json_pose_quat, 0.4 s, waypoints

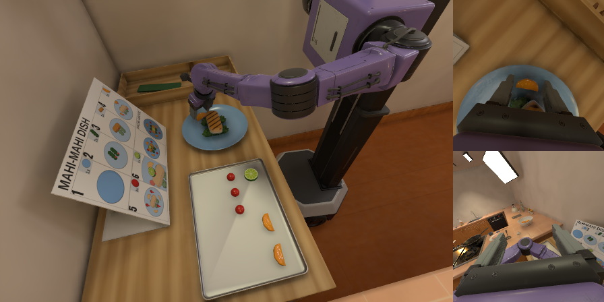R 372 78 554, 22 97 -7, 97 -23 -10, 94. L 587 7 42, 23 -31 -92, -80 -60 0, 59. Camera 508 701 593, -1 -64 -77, -99 10 -7
{"right": {"position": [0.372, 0.078, 0.554], "rotation": [0.453, -0.594, -0.426, -0.510], "gripper": 0.094}, "left": {"position": [0.587, 0.007, 0.042], "rotation": [0.090, 0.877, -0.438, 0.178], "gripper": 0.059}}

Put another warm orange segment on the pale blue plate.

{"right": {"position": [0.371, 0.078, 0.554]}, "left": {"position": [0.555, 0.091, 0.092], "rotation": [0.074, 0.910, -0.363, 0.186]}}
